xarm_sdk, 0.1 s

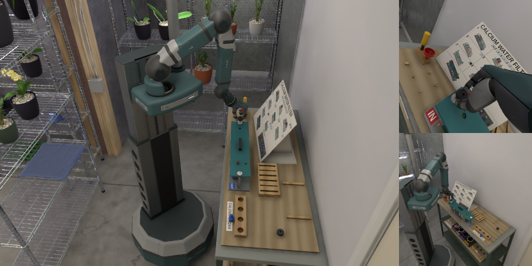R 191 402 156, 1 2 -100, 34 94 3, 13, tips 15 28 124, 15 66 126, 7 45 63. Base. Camera 1232 -623 1236, -63 45 -63, 60 80 -3
arm.set_servo_cartesian([191.3, 402.4, 155.8, 178.6, 0.0, 159.8])
arm.set_gripper_position(111)
arm.move_thumb(15.2, 27.5, 124.5)
arm.move_index(14.9, 65.6, 125.7)
arm.move_middle(6.6, 44.6, 63.0)
base.move(0.0, 0.0, 0.0)

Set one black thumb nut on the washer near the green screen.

arm.set_servo_cartesian([191.0, 403.3, 152.7, 178.6, -0.1, 159.9])
arm.set_gripper_position(0)
arm.move_thumb(15.4, 36.0, 122.6)
arm.move_index(16.1, 56.9, 123.7)
arm.move_middle(6.6, 44.6, 62.9)
